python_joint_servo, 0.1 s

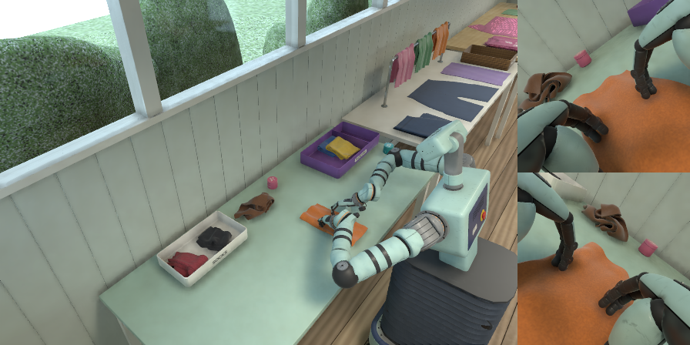R joints 86 27 -78 109 59 -94 131, 481 91 18, 5 25 -97, 99 11 8, 54, tips 13 6 104, 18 73 105, 4 73 105. L joints 47 72 -46 131 57 -69 93, 481 182 18, 6 -25 -97, -99 11 -9, 55, tips 13 -6 105, 18 -73 105, 3 -73 105. Torso joints 159. Base. Camera -122 1302 1267, 54 -60 -59, -76 -64 -5
right.servo_j([1.499, 0.473, -1.354, 1.896, 1.026, -1.642, 2.279])
right.gripper.move(0.054)
right.move_thumb(0.013, 0.006, 0.104)
right.move_index(0.018, 0.073, 0.105)
right.move_middle(0.004, 0.073, 0.105)
left.servo_j([0.827, 1.265, -0.801, 2.291, 0.986, -1.204, 1.621])
left.gripper.move(0.055)
left.move_thumb(0.013, -0.006, 0.105)
left.move_index(0.018, -0.073, 0.105)
left.move_middle(0.003, -0.073, 0.105)
torso.move(0.159)
base.move(0.000, 0.000, 0.000)

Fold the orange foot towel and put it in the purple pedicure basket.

right.servo_j([1.495, 0.469, -1.359, 1.889, 1.015, -1.637, 2.278])
right.gripper.move(0.055)
right.move_thumb(0.013, 0.005, 0.105)
left.servo_j([0.819, 1.258, -0.804, 2.285, 0.969, -1.199, 1.622])
left.gripper.move(0.056)
left.move_thumb(0.013, -0.005, 0.104)
left.move_middle(0.003, -0.074, 0.105)
torso.move(0.158)
